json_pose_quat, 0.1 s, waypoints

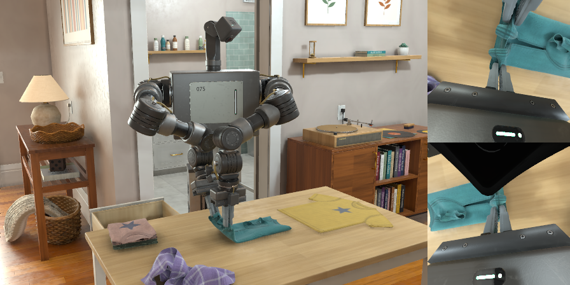R 439 -58 882, 47 17 -87, 34 -94 -1, 7. L 528 -27 878, -4 -1 -100, -33 94 0, 5. Base. Camera 1910 -262 1445, -97 13 -21, 14 99 -1
{"right": {"position": [0.439, -0.058, 0.882], "rotation": [0.047, -0.952, -0.164, -0.255], "gripper": 0.007}, "left": {"position": [0.528, -0.027, 0.878], "rotation": [0.019, 0.167, -0.986, 0.003], "gripper": 0.005}, "base": [0.000, 0.000, 0.000]}

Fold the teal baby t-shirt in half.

{"right": {"position": [0.423, -0.015, 0.912], "rotation": [0.043, -0.957, -0.164, -0.234]}, "left": {"position": [0.512, 0.016, 0.908], "rotation": [0.027, 0.168, -0.985, 0.004], "gripper": 0.000}}
